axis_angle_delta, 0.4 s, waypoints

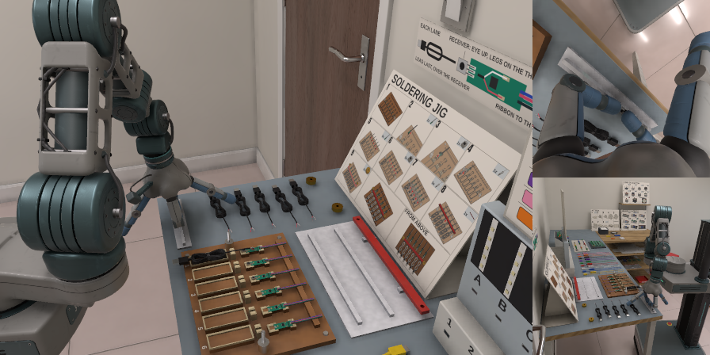R 313 281 799, 14 3 -99, -20 98 0, 8, tips 0 -14 127, 124 0 138, 0 14 128, -124 0 138. Base. Camera 454 -601 1459, 5 84 -53, 100 -7 -2

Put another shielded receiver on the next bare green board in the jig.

position: 0.0 0.0 0.0; rotation: -0.46 0.87 0.19 0.6; gripper: 0.0; thumb: 0.0 0.5 0.0; index: 0.0 0.0 0.0; middle: 0.0 -0.5 0.0; ring: 0.2 0.0 0.1
base: 0.0 0.0 0.0
